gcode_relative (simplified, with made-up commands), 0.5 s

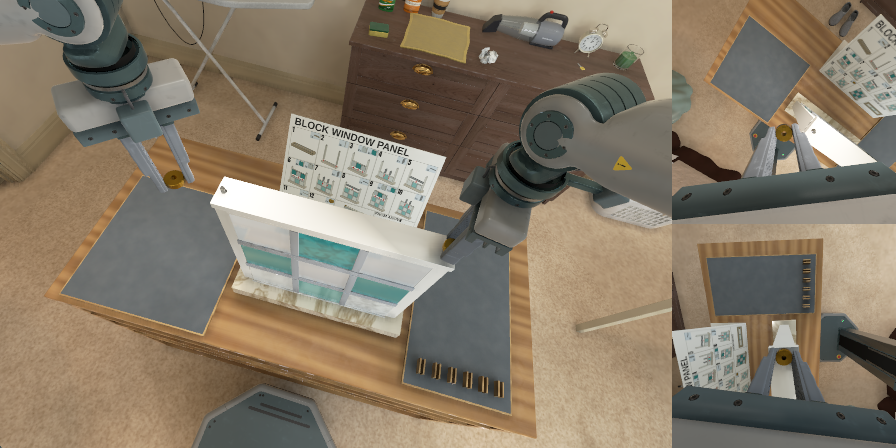R 525 -223 437, 0 1 -100, -99 16 0, 29. L 486 219 464, 0 1 -100, 73 -69 -1, 29. Base. Camera 257 -59 878, 49 5 -87, 27 -96 10

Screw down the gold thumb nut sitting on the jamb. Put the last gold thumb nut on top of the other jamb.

T1 G91 G1 X-0.1 Y0.2 Z1.0 A0.2 B0.1 C-5.3 S22.1
T2 G91 G1 X29.1 Y-37.7 Z-5.9 A0.0 B0.0 C0.0 S0.0
